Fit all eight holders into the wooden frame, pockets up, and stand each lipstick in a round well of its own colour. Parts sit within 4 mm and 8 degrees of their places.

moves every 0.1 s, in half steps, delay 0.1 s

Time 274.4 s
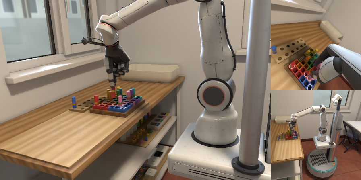C516 R470573530497599489517511598005t521547676i523582677m510564589r485561579l469560572e559474458

R504526499
R502506499
hold
hold
R501506502
R501512504497500500500
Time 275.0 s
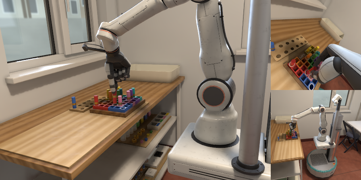C516 R470576530497599489517511598005t521547676i523582677m510564589r485561579l469560572e557474458

R501512507
R501506507
R502504496510500499500t502511497i501491497
R500504484517500498500
R498502486514500498500
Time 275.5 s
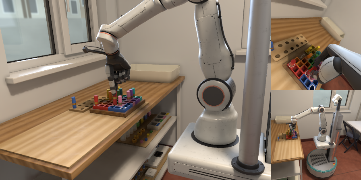C516 R470579530498600492518508598005t522547676i523582677m510564589r485561579l469560572e556474458

hold
hold
hold
R501508489511500498500
R499518480522500494500t501508498i501493498
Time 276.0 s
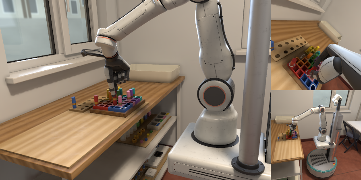C516 R470579529499600497518503598005t522547676i523583677m510564589r485561579l469560572e556474458

R497520484517500495500t500503499i500498499
R499516496t500499500i500501500
R503510500t500498500i500501500
R503504500t500498500i500501500
Rt500498500i500501500
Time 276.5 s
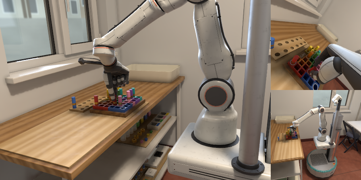C516 R470584527502600507518493598008t522545676i522584678m510564589r485561579l469560572e554475458

R500496500
R500494500i499502500m500500501r500500501l500500501
R502490499i499503500m500500503r500499502l500500504
R502478499i499504500m499498510r500497509l501497507
R496466501t499497500i499505500m499499507r500498506l502495506
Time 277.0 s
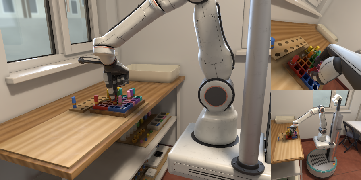C516 R470582527502600507518493598011t522544676i522587678m510564591r485560581l468559575e555475457

R473462508t499492500i499509500m499499510r501496506l501497506
R445468513t500491500i500509500m500500507r501498505l501499505
R421478519m500500507
R403486523500498500500r500500503
R395492526m500500502r499501502l500500501
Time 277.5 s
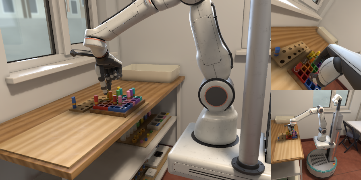C516 R456574530502600507518493598024t522535676i522599678m509562604r487556591l470555584e543478461

R396494524r499501502
R398498523t500500501
R399500524
R403506523501498504500
R414510520
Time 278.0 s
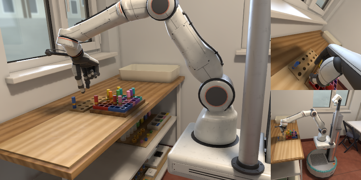C516 R427574537503600506517493598025t522534677i522599678m509562605r486557593l469555584e519491469

R438518514
R463524509
R484516506501500504500
hold
R503496500
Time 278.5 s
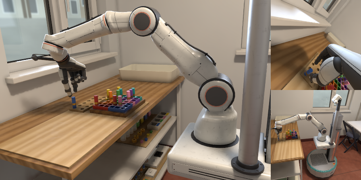C516 R415579540502600507517493598025t522534677i522599678m509562605r486557593l469555584e510499471

hold
hold
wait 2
R503496500
hold
hold
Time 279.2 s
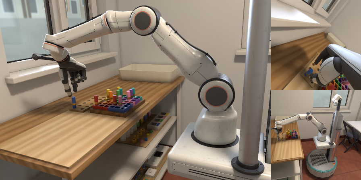C516 R415578540501600507517493598025t522534677i522599678m509562605r486557593l469555584e511498471

hold
R503510500t500506500i500496500
R503520500t500512500i500490500
R503526500t499513500i500489501
R503522500t499505500i500489500
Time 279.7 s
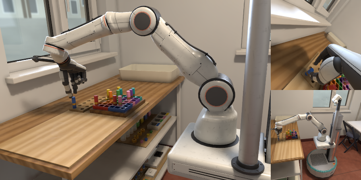C516 R415582540501600507517493598011t522545677i522591678m509562605r486557593l469555584e510499471

R502518499t500504500i500495500
R500516500t500503499i500496499l501500500
R501512502t501508498i501494498m500500498r500501498l501500498
R503510500t500501499i500498499m499500500r500500501l501500500
Rt500504499i501495499m500500499r500500499l500500499
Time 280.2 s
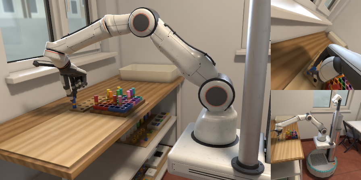C516 R415586540501600507517493598004t521549676i522585678m509562604r486557592l470555583e509500471

Rt500508498i501491498m500500496r500501496l500501497
Rt501512497i502488497r500500496l501501496
Rm500500495r500500496l501501496
Rt502512497m500500496r500501496l501501497
R503490500t501511497i501490497m500500496r500501496l501501497
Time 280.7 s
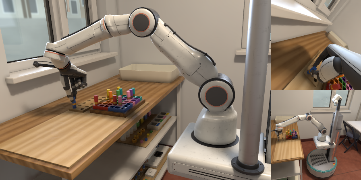C516 R415586540501600507517493598003t521549676i523583678m509562599r486557587l470557579e509500471

R503476500t501510497i501491497m500500496r500501496l500501497
R503454500t501509498m500500496r500501496l500501497
R507438499t501508498i501493498m500500496r500501496l500501497
R520426496498500501500m500500496r500501496l500501497
R540420489496500501500t502507498i501494498m500500496r499501497l500501497
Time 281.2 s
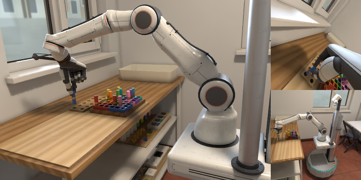C516 R417574539500600507517493598003t521549677i522583678m509563593r486559581l469559574e513496470

R562430480494500500500m500501496r499502498
R581450474494500500500t501506498i501495498m500501498
R591470471493500501500t501507498i501494498
R597480468492502499500t501509498i501492498
R597488468492502499500t501512497i501489497
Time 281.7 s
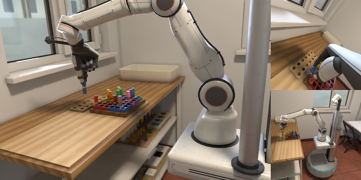C516 R438562532499600501517499599004t522549676i523584678m509564590r486560580l469559572e535481464

R597496468492500499500i502488497
R600500468492500499500
R598504470490502498500t501510497i502490497
R600512468490502498500t501508498i501492497
R596518470493500498500t500506498i500493498
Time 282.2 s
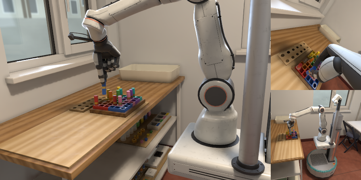C516 R464563523497600494517507598004t522549676i523584678m509564589r486560580l469559572e559474456

R587528472493500498500i500494498l501500501
R574542475493500498500t501507498i501493498
R552550484i501492498
R527546492t501509498i501491498
R509532498499502498500i501490497
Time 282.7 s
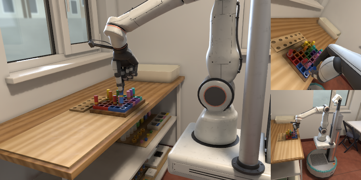C516 R481574517497599490517510598004t522549676i522584678m509564589r485561580l469559573e571473451

R503516500i501491497r500501499
Rt501507498i501493498l500500499
R502498499t501506498i501495498l500499500
Rm500500501r500500501
Rt501505499m500500502r500499502l501499502
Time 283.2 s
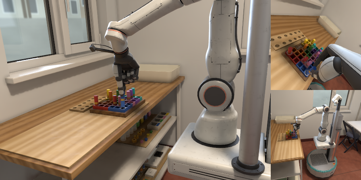C516 R481576517497599489518511598004t522548676i522584678m509564590r486561580l468559572e571473451

Rt501508498i501492498
R500500500t501512497i501488497l501500500
Ri502488497m500500499r500501499
Rr500501498l500501499
R501500502t501510497i502490497m500500498
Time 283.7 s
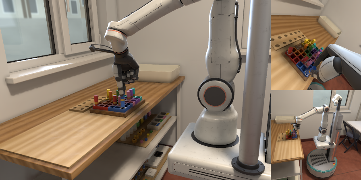C516 R481576517498599489518511598004t522549676i523584678m510564590r486561580l469559573e570473451

Rt501508498i501492498
Rt500506498i500494498
R501504502497498500500t500505499i500495499m500500501r499500500
R503510503t500504499m500500503r500499502l501499501
R502510506t501504499i501496499m500499504r500499503l501499502
